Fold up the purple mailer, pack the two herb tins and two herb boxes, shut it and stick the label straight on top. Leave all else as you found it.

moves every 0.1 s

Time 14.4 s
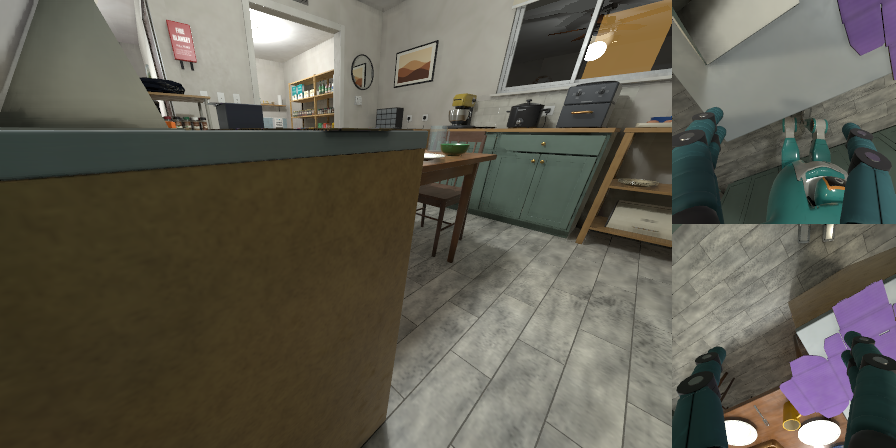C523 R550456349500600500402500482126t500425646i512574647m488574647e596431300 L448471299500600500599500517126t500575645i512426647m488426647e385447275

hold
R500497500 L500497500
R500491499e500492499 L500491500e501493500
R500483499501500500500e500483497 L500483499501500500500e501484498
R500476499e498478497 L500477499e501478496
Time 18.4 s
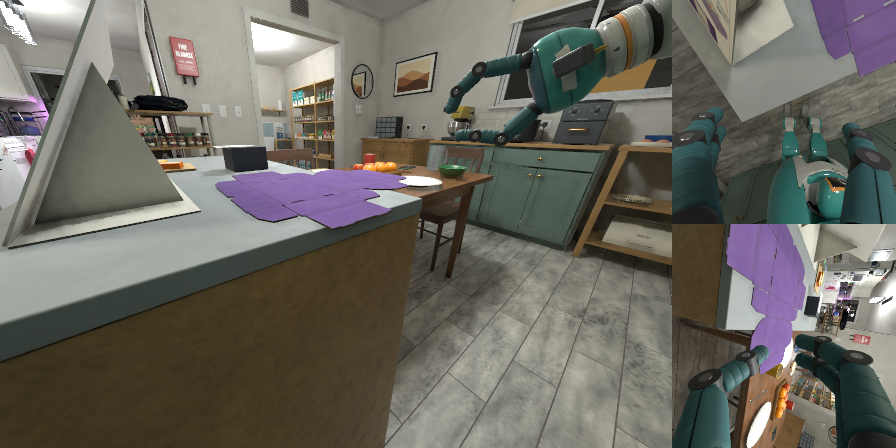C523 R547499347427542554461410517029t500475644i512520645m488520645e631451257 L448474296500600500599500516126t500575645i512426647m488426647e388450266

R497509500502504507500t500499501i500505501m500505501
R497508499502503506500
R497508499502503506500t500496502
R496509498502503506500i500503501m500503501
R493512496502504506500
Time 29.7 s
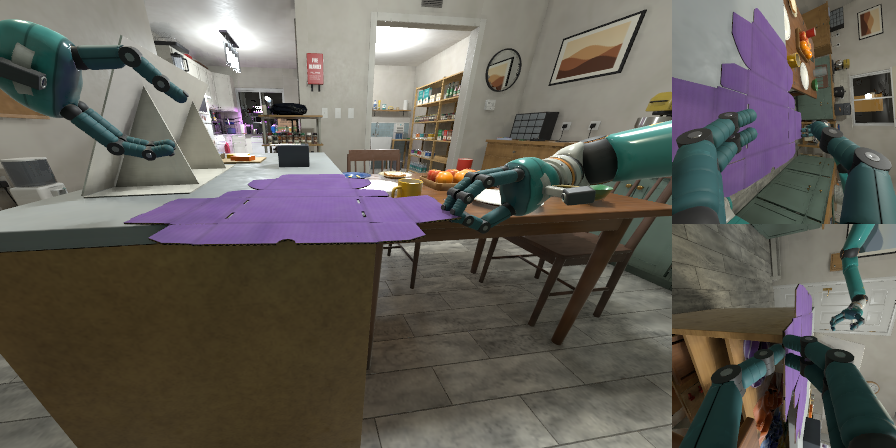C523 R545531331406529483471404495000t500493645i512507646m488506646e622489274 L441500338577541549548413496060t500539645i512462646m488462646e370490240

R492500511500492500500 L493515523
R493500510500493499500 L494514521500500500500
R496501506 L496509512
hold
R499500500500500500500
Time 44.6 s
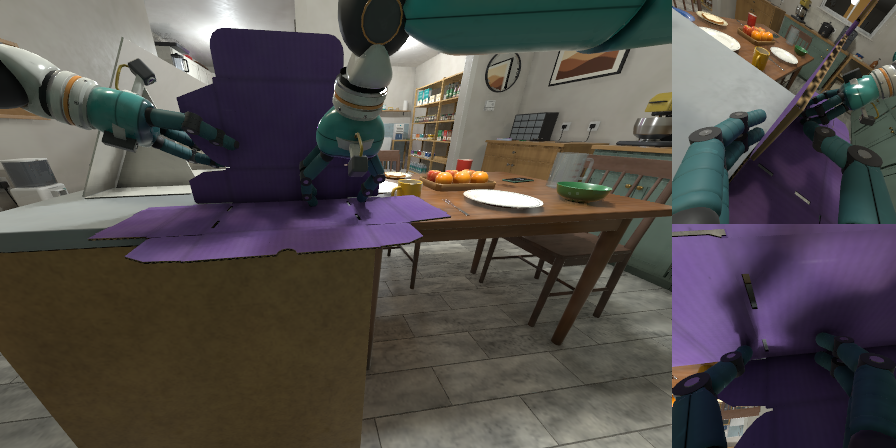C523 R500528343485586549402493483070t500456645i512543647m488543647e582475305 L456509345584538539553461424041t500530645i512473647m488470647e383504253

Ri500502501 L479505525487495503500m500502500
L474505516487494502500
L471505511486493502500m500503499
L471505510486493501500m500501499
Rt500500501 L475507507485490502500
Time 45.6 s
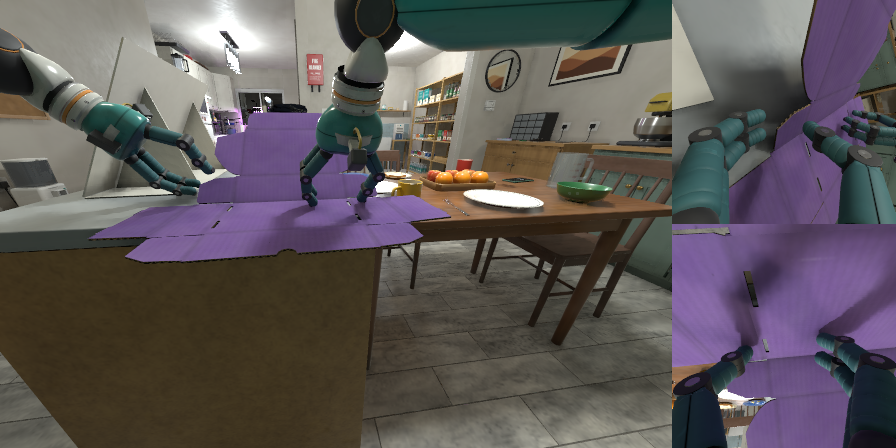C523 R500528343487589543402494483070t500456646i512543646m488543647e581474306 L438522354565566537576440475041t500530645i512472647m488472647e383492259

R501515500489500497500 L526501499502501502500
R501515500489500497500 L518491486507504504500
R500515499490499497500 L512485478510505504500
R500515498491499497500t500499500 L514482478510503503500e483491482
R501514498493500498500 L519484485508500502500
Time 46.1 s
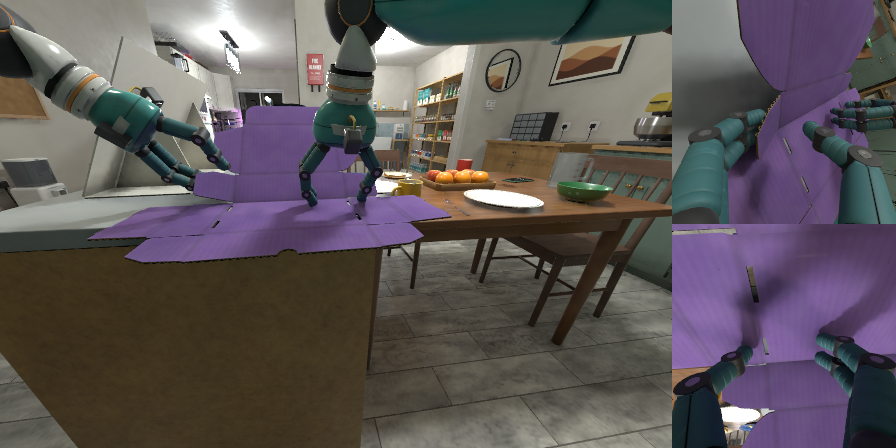C523 R499528344491596528401496484070t500456646i512543647m488543647e577473307 L448517346563565543578448465041t500530645i512472647m488470647e378490254

L524488493505497502500m500502500
R501514497 L526492502500493500500
L526496510495489497500
L524502514493488496500i500502499
Rt500499501 L520508516494489497500i500503499
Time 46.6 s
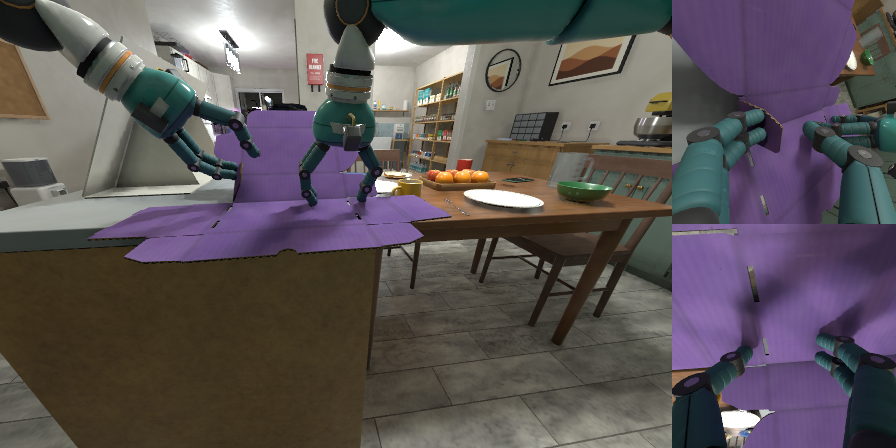C523 R499528344492596526401496484070t500456645i512543647m488543647e576473307 L461513347557565550581446478041t500530645i512470647m488472647e382488259

L515509513496492498500i500503499
L508506507
L501495495496498498500
L499480481490495495500i500500501
L499478480490495495500
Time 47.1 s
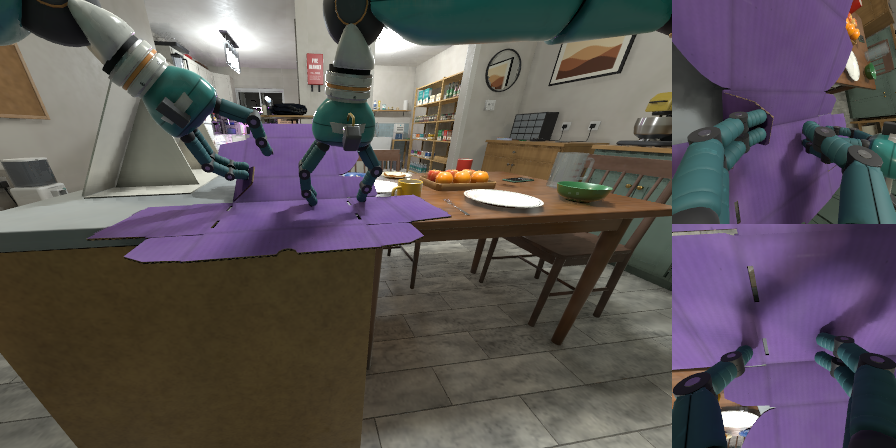C523 R499528344492596526401496484070t500456646i512543647m488543647e576473307 L465511346555568549580440492040t500530645i512473646m488472647e384486262

L499490490495498498500
L500499499
hold
Rt500498500
hold
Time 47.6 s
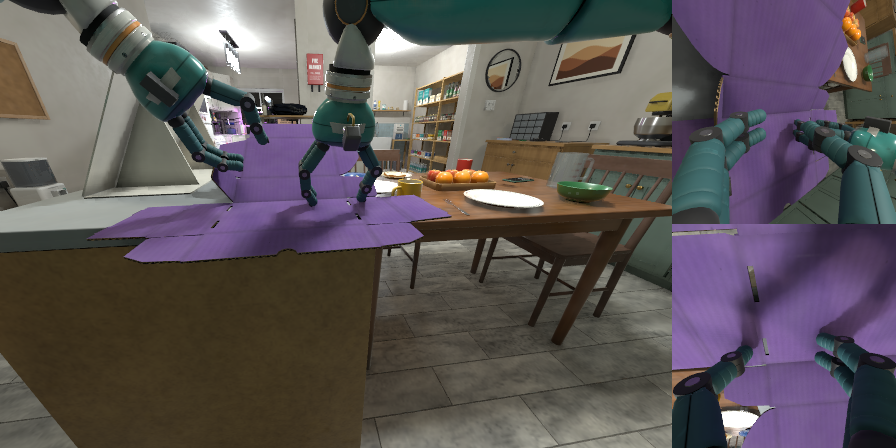C523 R499528344492596526401496484070t500456646i512543647m488543647e576473307 L465509343555569547579439496040t500530645i512472647m488472647e383485262

hold
L499501502
hold
L500502502
hold
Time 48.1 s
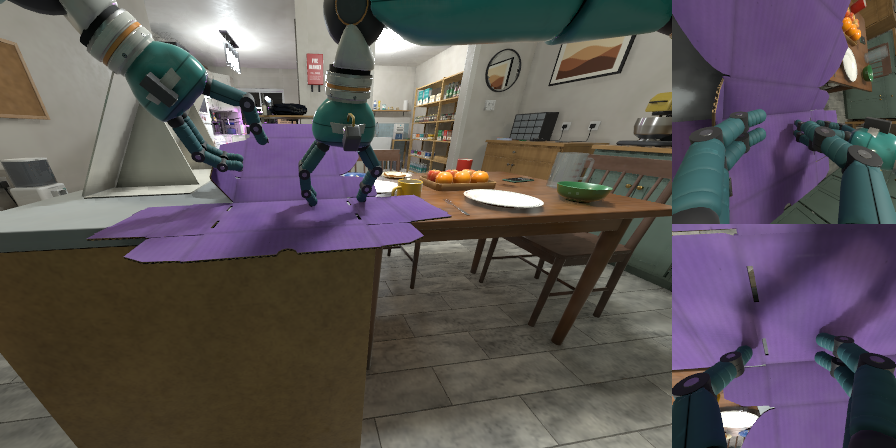C523 R499528344491596526401496484070t500456645i512543647m488543647e576473307 L465509343555569547579439496040t500530645i512472647m488472647e383485262

L500501501
L501502497
R501516497 L505507480498499504500
R501518497 L509513462497499509500
Rt500499501 L511515453497499511500
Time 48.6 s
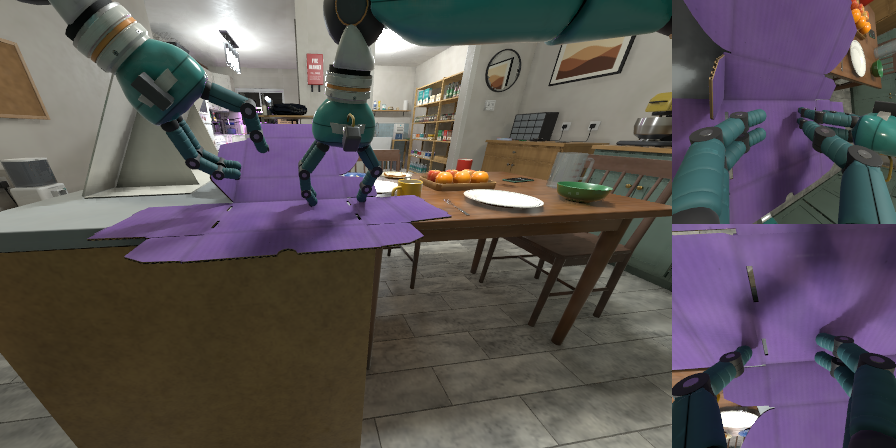C523 R499528344491596526401496484070t500455645i512543646m488543647e576473307 L467512334550573546583444498040t500530645i512473647m488472647e381484260

R502518497 L511517452497499511500
L511516453497499511500
L512516453496499511500
L512516453496500511500e508498510
Rt500499501 L512517455497500511500e513500514
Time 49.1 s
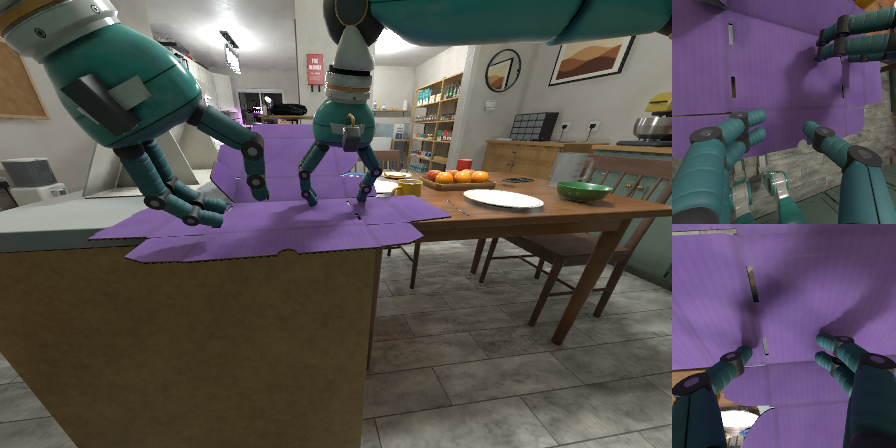C523 R499528344492596526401496484070t500456645i512543646m488543647e576473307 L473521307533584543593463502040t500530645i512473647m488472647e382483261

L512522459498498512500i500499500
L512528466500497513500
Ri500503501 L511536480505496514500
L510541495508495513500
L505537507506496508500
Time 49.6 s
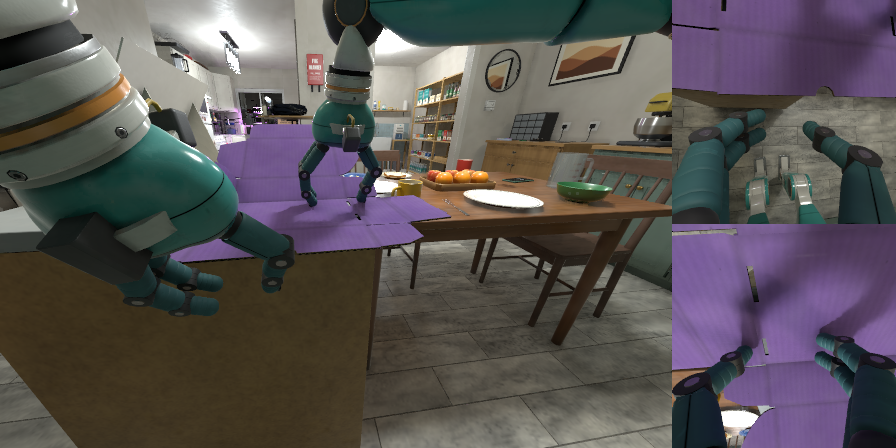C523 R499528344492596526401496484070t500456646i512543646m488543647e576473307 L478538292509586549599485507040t500530645i512472647m488472647e398494272

L500528514502499503500
L497513519
R501518497498499499500 L496498520
L498484512499501499500
L498475502499501498500
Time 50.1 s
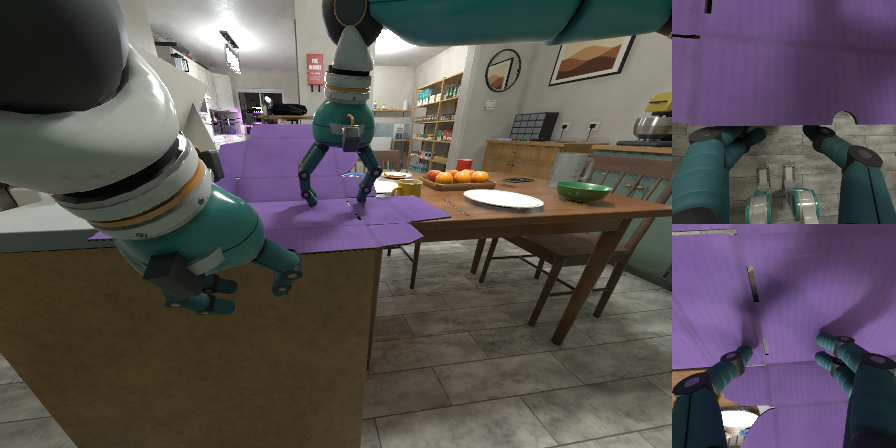C523 R499528344492596526401496484070t500456646i512543646m488543647e576473307 L477542299507586551599488508041t500530645i512472647m488472647e398494271

L499471498499501498500
L498470499499501498500e495478503
L496466507499502497500i500500499
L494464517498503495500
L491469524498504493500i500500499
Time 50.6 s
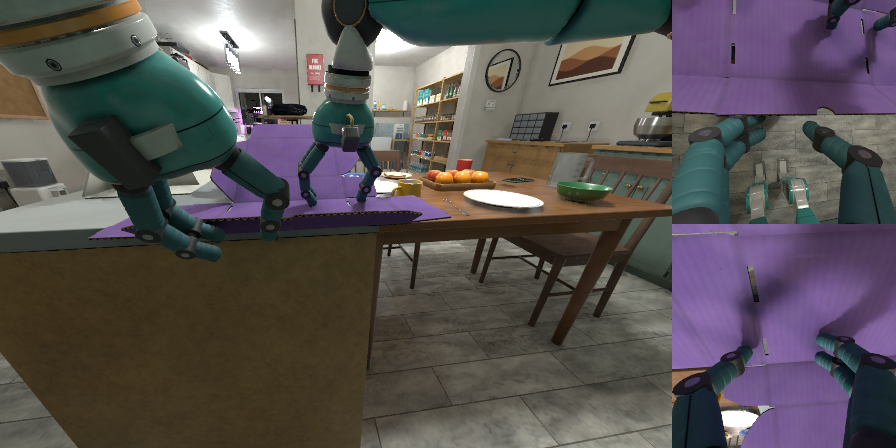C523 R499528344492596526401496484070t500456646i512543646m488543647e575473307 L476525301514586548598481505040t500530645i512473646m488472647e392483271

L489476529497505490500
Ri500502502 L488485531494505489500i500499500
L488493532490505488500
L489500530488504489500i500498501
L490504526489502490500
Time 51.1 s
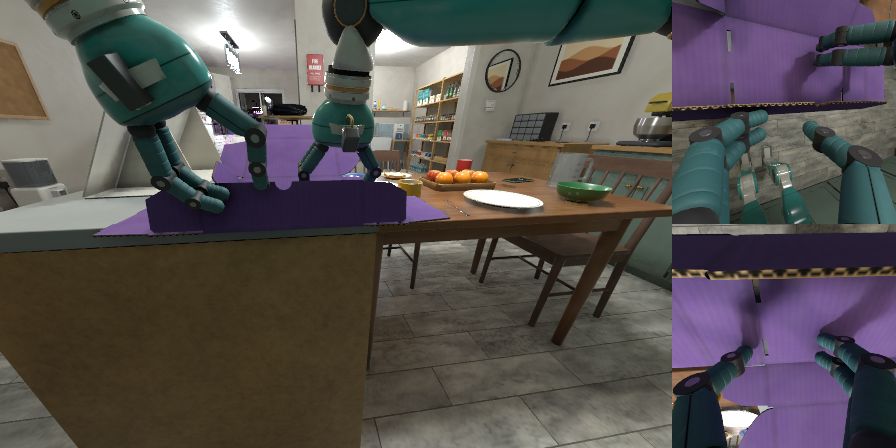C523 R499528344492596526401496484070t500456646i512544647m488543647e576473307 L471518315535588533593462502039t500530645i512475645m488472647e384480263

L493504518494501494500
Ri500501501 L498503506500500499500i500494502
L505500489508498507500i500493502
L508498475514497510500i500493502
Ri500501501 L498498471509501500500i500494501
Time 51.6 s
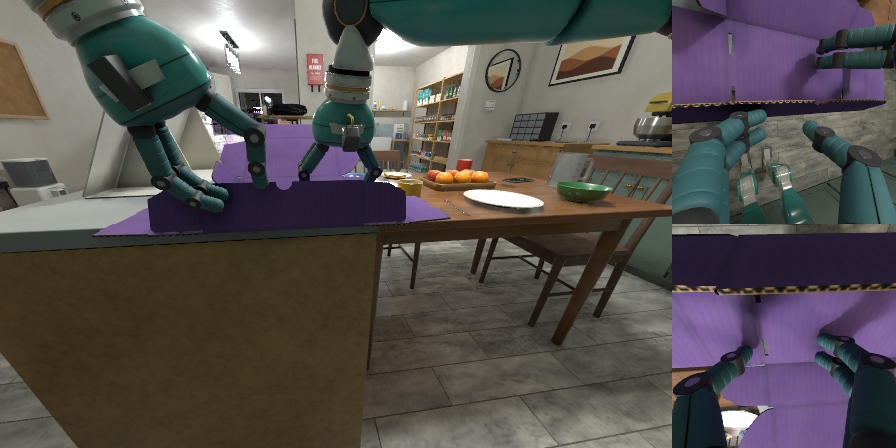C523 R499528344492596526401496484070t500456646i512544647m488543647e576473307 L471517312532586539594465501040t500530645i512472647m488472647e383479263

Ri500500501 L486501473501505487500
L480502474497507481500e461498443
L479503474495508480500i500501500e464492439
Rt500498500 L474504484493507478500i500503499e473497441
Ri500500501 L467505496491506476500e483509450
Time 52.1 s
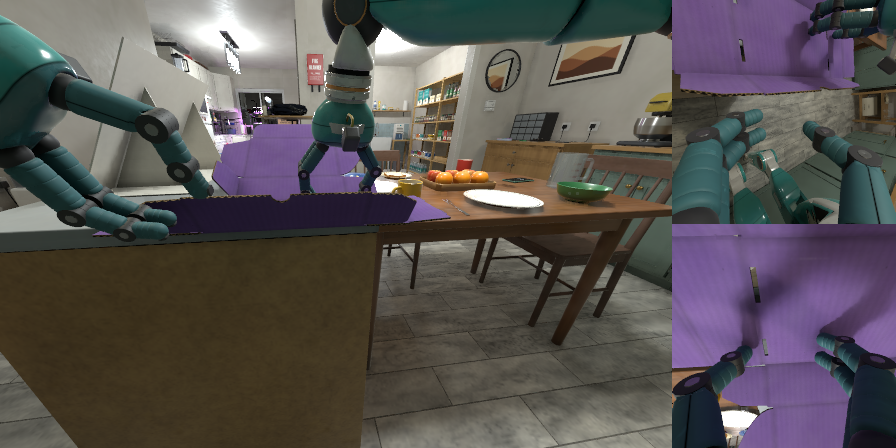C523 R499528344492596526401496484070t500456646i512544647m488543647e576473307 L461518298562573530577437494042t500530645i512469647m488472647e366478235

L467503508489504476500e492519468
L475501525484499478500i500501500
Rt500499501i500500501 L486498538482496483500i500501500
R503518497 L496498543486496490500
L504498541492498498500
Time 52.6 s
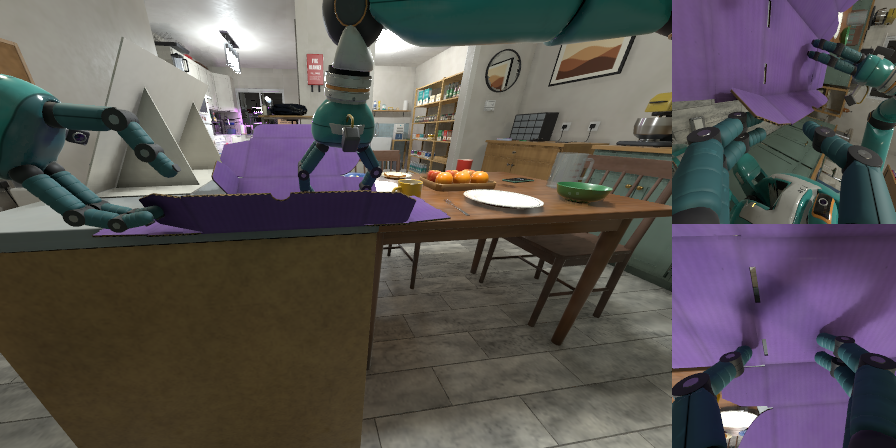C523 R499528344492596526401496484070t500456645i512544646m488543647e576473307 L450517312584553515551415515041t500530645i512471647m488472647e368490236

L512497537499501505500
Ri500499501 L520496531504503510500
L528497520506504513500
L532498509504504514500
L532499500501502512500
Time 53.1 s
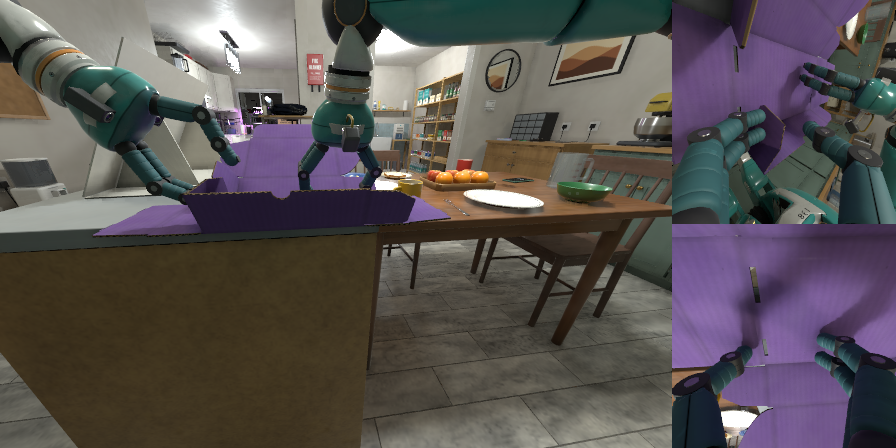C523 R499528344492596526401496484070t500456645i512544646m488543647e576473307 L462515324574566513566425508041t500530645i512472647m488471647e378487255

L528501494499500509500
Rt500499501 L521501489497499506500
L513499493497500504500
Ri500498502 L501494512500500502500
L489487526502500501500
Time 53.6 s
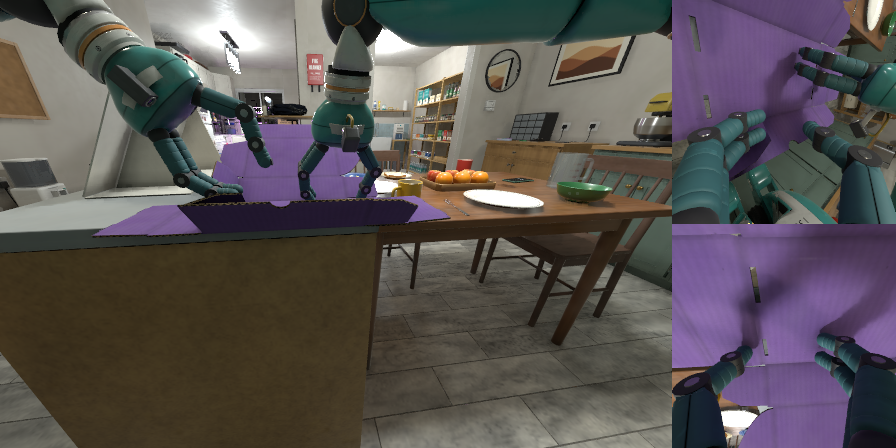C523 R499528344492596526401496484070t500456646i512544646m488543647e576473307 L471514323566574512574433510041t500530645i512472647m488472647e382483261

L482479527503500500500
L473478518503500499500
L460483503503500498500
L459490493502500497500
L477496495
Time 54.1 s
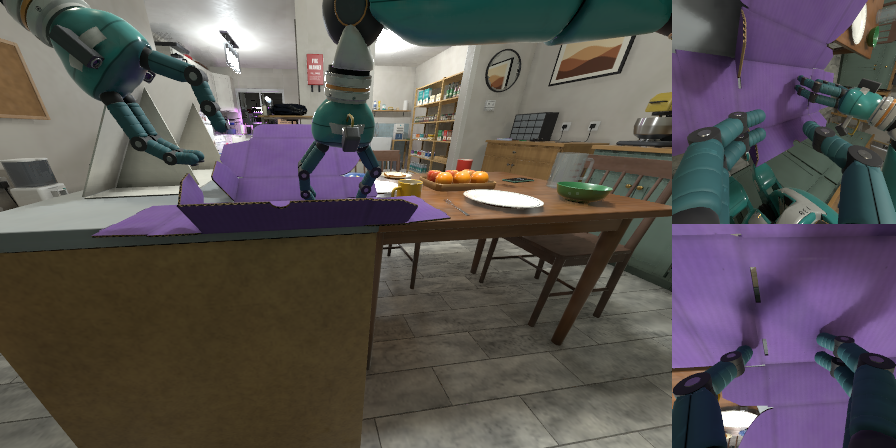C523 R499528344492596526401496484070t500456646i512544647m488543647e576473307 L456505329567573515573431506041t500530645i512472647m488472647e378479256

Ri500498501
L501501502
hold
L492505498500500499500t500496500i500504500m500504500
L474513489502501497500
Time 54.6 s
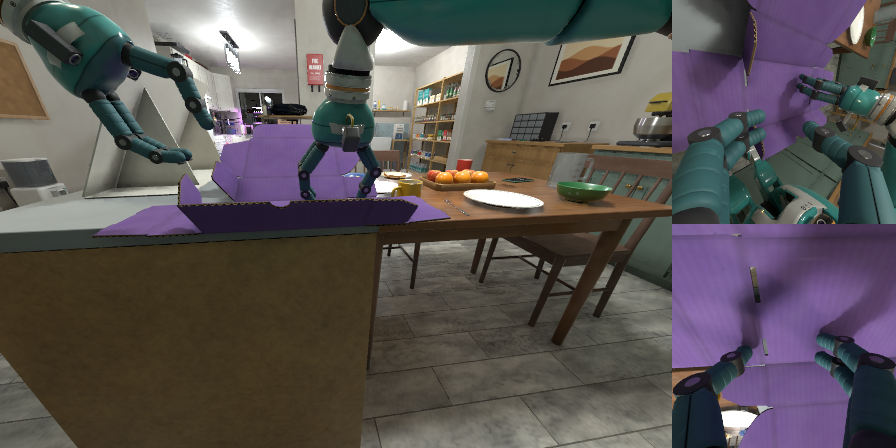C523 R499528344492596526401496484070t500456646i512543647m488543647e576473307 L453504328568572516572431506041t500530645i512472647m488472647e376479254

Ri500497500 L460520482503502496500t500499500i500501500m500502500e477505462
Re500505500 L455523478503502495500t500491498i500507498m500508498
L455523479504502495500t500498500i500502500m500502500
L456523480504502495500t500492498i500507498m500507498
L462529483502502495500t500503501i500498501m500497501
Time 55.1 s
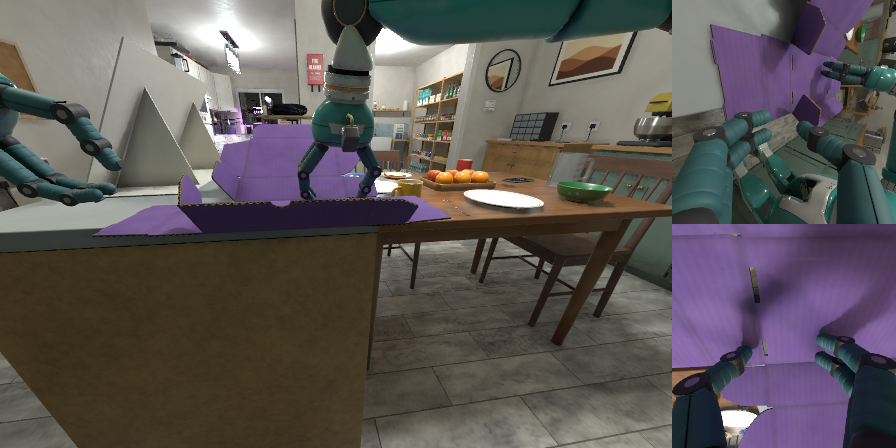C523 R499528344492596526401496484070t500456646i512543646m488543647e576472307 L428516316575563518565424499027t500522644i512478646m488479646e366482233

Ri500497501 L475539492501501497500
L491541500501501499500
L509527503
Rt500500501 L520510505
Rt500500501 L524501505
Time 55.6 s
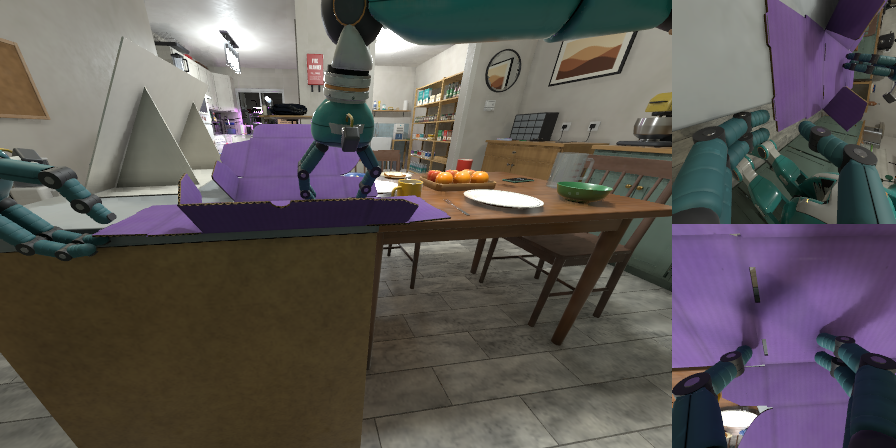C523 R499528344492596526401496484070t500456646i512544646m488543647e576472307 L426531314577561518562422496032t500525645i512476647m488476647e366490230

Rt500500501 L519494504
Rt500499500 L510484502499499501500
Rt500499500i500496502 L504474503499499502500
L505468505500500503500
Rt500500501 L509466507500500503500i500501500
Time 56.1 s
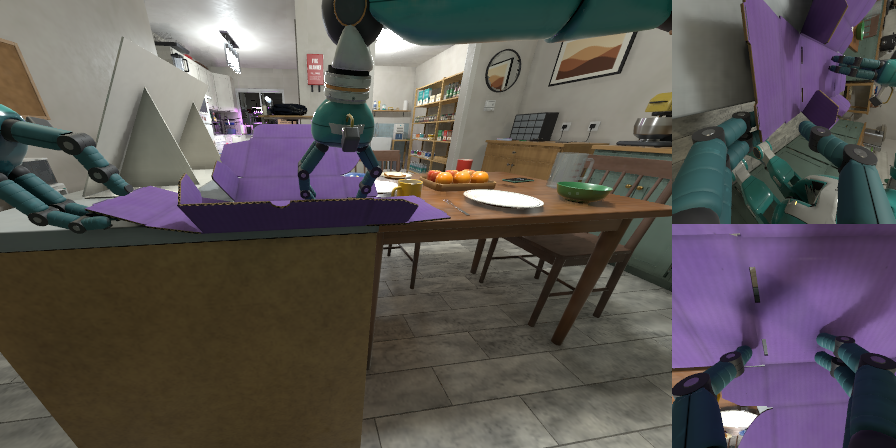C523 R499528344492596526401496484070t500455645i512543646m488543647e576472307 L432520316575563519565424497033t500525645i512475647m488476647e366485233

L515465509499500503500
L520467511499499504500
Ri500496501 L526471511499499504500i500503499
L530475510499499503500
Rt500501500 L532481508500500503500i500503499
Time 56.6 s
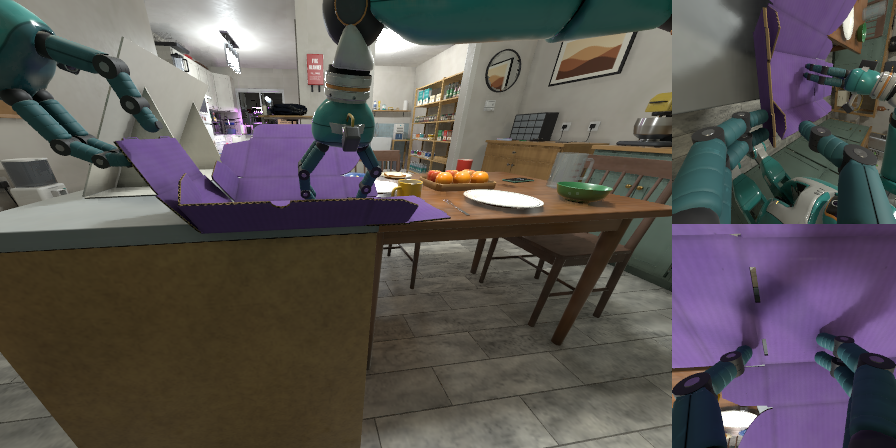C523 R499528344492596526401496484070t500456646i512543647m488543647e576472307 L444503320571568519570428499033t500525645i512475647m488476647e369478244

L532486507500500502500
L531492506e510495518
L530496506500500497500m500501499
L529499506501501492500i500502500
L519497505501501491500i500500501
